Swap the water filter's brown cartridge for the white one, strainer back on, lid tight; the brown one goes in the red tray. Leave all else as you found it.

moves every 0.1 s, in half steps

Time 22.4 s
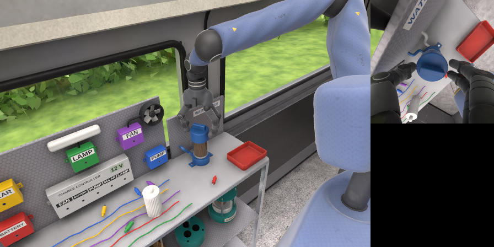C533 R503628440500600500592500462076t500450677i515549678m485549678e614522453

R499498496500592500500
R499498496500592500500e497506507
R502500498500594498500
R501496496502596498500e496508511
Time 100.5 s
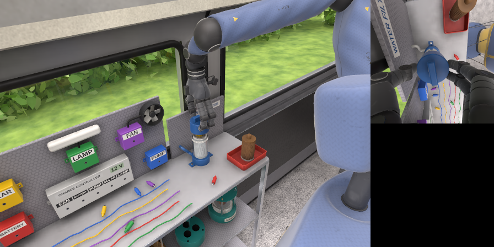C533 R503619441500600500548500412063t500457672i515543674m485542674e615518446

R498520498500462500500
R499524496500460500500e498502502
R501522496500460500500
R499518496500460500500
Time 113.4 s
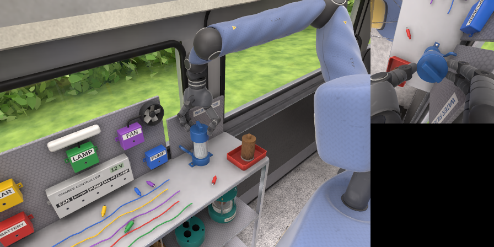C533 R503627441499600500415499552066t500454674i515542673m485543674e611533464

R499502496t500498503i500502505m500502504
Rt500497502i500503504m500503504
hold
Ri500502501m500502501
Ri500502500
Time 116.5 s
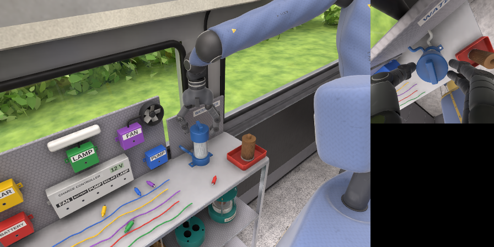C533 R503628441500600500600500504076t500450676i515548678m485549678e614514440

R500496498500400502500
R501496496500398502500
R500498498500398500500e499482467
R500498498500398500500
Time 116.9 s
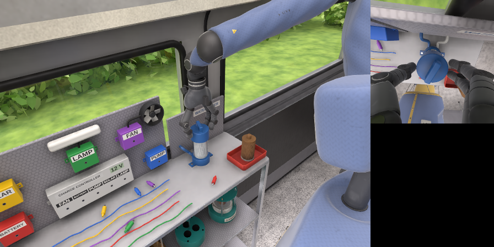C533 R503628441500600500571500571076t500450676i515548678m485549678e614510433

R499496496500398500500
R502498498500396500500e496482466
R500498498500396500500
R499496496500396500500
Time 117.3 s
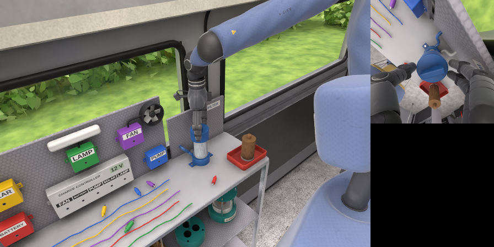C533 R502627441500600500502500600076t500450676i515549678m485549678e613506425

R499498496500404500500e496486466
R500498498500440502500
R500498498500478500500
R500498498500496500500
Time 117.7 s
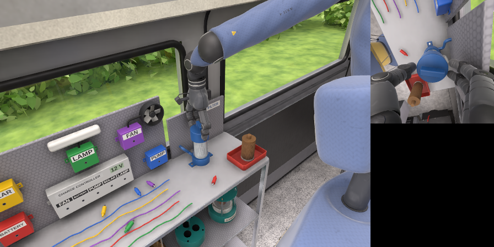C533 R503627441500600500466500594076t500450676i515549678m485549678e613504420

R500498498
hold
Rt500504497i500496497m500496497
Rt500505496i500495496m500495496
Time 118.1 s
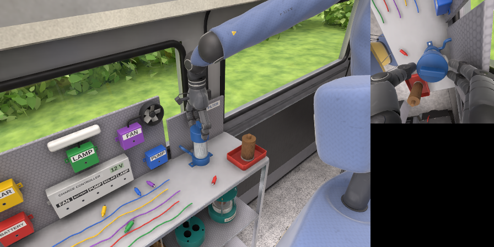C533 R503627441500600500466500594071t500452675i515546677m485546677e613504420

Rt500506493i500494493m500494493
Rt500501501i500495493m500495493
Rt500506499i500497500m500497500
Rt500517498i500491502m500491502
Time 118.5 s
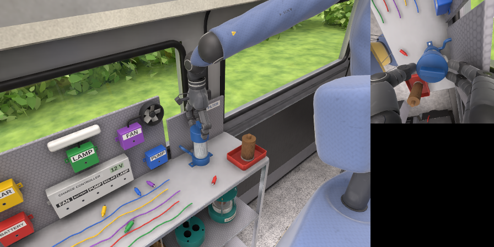C533 R503628441500600500466500594067t500454673i515543672m485543672e613504421

Rt500527493i500483500m500483500
Rt500529491i500479497m500479497
R500498498500508500500m500479496
R499500496500540500500i500480496e506532570
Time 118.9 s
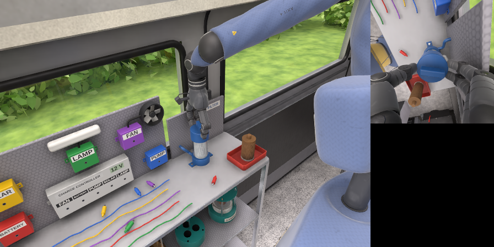C533 R503627441500600501471499596064t500456672i515542674m485542674e613504420

R499500496500576500500e510566631
R498500498498596500500m500479495e505582647
R500500498498600498500
R500500498498600498500
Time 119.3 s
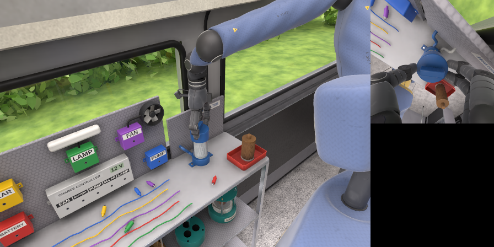C533 R503627441500600501538500593064t500455672i515542674m485542674e614516444

R499498496500600498500
R499498496500600500500
R499500496498600500500
R500500498498600500500e499524531
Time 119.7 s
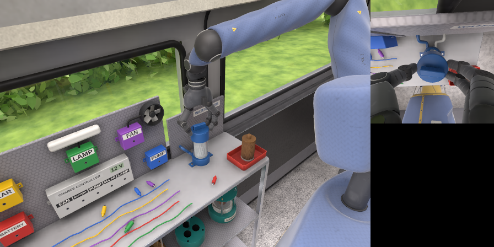C533 R503628441500600500590500543064t500455672i515542674m485542674e614521451

R499500496500598500500
R501500496500598500500
R501500496500596500500e503512514
R501500496500592500500e502506508
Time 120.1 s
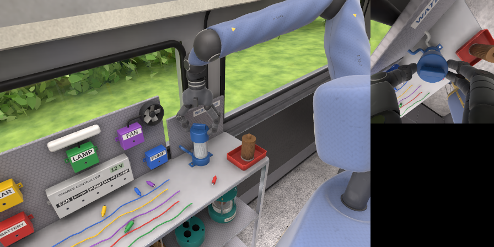C533 R503628441500600500597500474064t500455672i515542674m485542674e613524454

R501498496500592500500
R499500496500596500500e501520524
R499500496500598502500
R501500496500598500500e499520523
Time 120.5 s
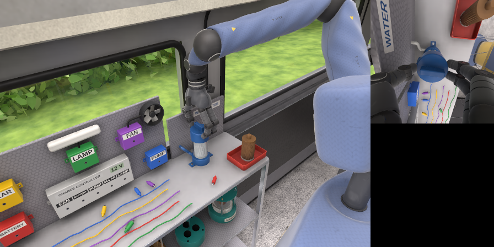C533 R503628441500600500557500418064t500455672i515542674m485542674e612527458

R501500496500598500500
R499500496502600500500
R499500496502600500500e496518519
R499500494502598500500
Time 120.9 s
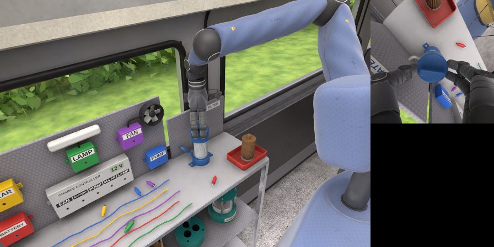C533 R503628441500600500487500401064t500455672i515542674m485542674e611531462

R499500494502598500500e496516517
R499500496500598500500
R499500496500598500500e496518517
R499500496502596500500e499504504
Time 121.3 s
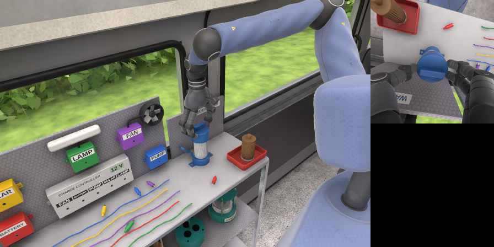C533 R503628441500600499425499434064t500455672i515542674m485542674e611534465

R499500494502594500500e503488487
R499500496502592500500
R499500496502594500500e497508507
R499500496500598498500
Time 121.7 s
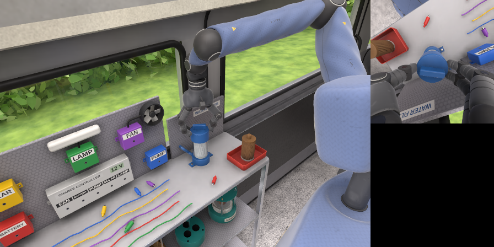C533 R503628441499600500400499497064t500455672i515542674m485542674e611533464

R499500496500596498500e493514514
R499500496500592498500e500496498
R499500496502568500500e504482483
R499500496502532500500
